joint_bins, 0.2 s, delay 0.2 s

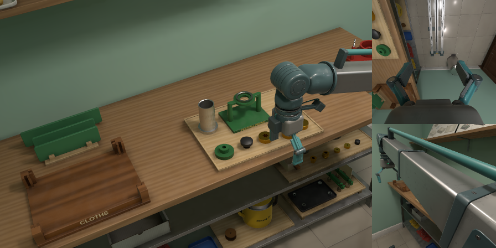R joints 3 105 198 237 0 -105 -3, 912 -45 233, 0 0 -100, 0 100 0, 96. Torso joints 613. Camera 1422 634 1035, -26 -73 -63, -91 41 -10

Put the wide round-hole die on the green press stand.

132 129 124 124 128 127 123 255 128
